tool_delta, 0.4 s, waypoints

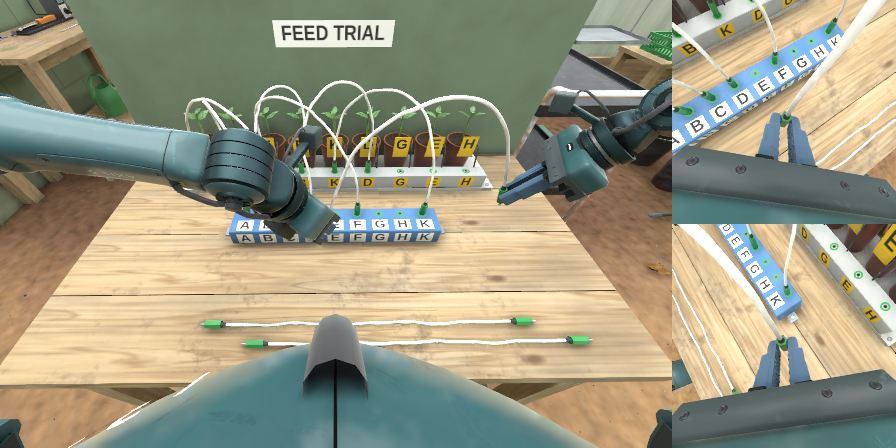R 302 324 365, -50 84 21, 36 -2 93, 11. L -20 342 310, 36 84 40, 71 3 -70, 12. Base. Head 0 48. Camera 481, 0 74 67, 100 0 0

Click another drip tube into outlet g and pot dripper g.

R564554505485521522489 L579536542529521458489 B500500500 E500499
